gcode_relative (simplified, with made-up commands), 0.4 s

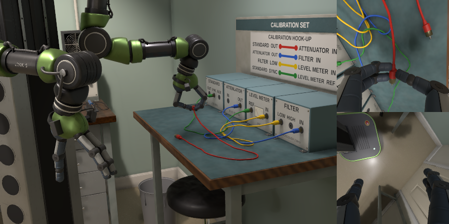R 216 -232 928, 23 -2 -97, 97 -9 23, 126, tips 0 -75 146, 12 74 147, -12 74 147. L 272 398 921, 20 19 -96, -92 -29 -25, 6, tips 0 12 125, 12 -9 130, -12 -12 130. Base. Camera 707 -903 1257, -37 90 -24, 93 37 -5

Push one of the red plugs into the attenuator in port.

T2 G91 G1 X0.8 Y49.2 Z1.1 A-3.5 B7.4 C-14.8 S0.0
